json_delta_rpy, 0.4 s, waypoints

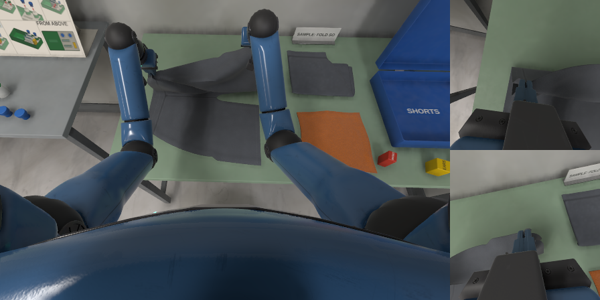R 748 -101 224, 67 -1 -75, -2 -100 0, 3. L 678 275 163, 42 0 -91, -2 -100 -1, 3. Base. Head 0 66. Camera 97 0 738, 41 0 -91, 0 -100 0

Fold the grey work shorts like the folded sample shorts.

{"right": {"position": {"x": -4.3, "y": 0.5, "z": 4.2}, "rotation": {"roll": 0.0, "pitch": -0.3, "yaw": 0.0}, "grip": 0.04}, "left": {"position": {"x": -4.1, "y": 0.1, "z": 3.5}, "rotation": {"roll": 0.0, "pitch": -0.3, "yaw": 0.0}, "grip": 0.00}, "base": {"forward": -1.1, "left": 0.0, "turn_left": 0.0}, "head": {"pan": 0.1, "tilt": -0.1}}
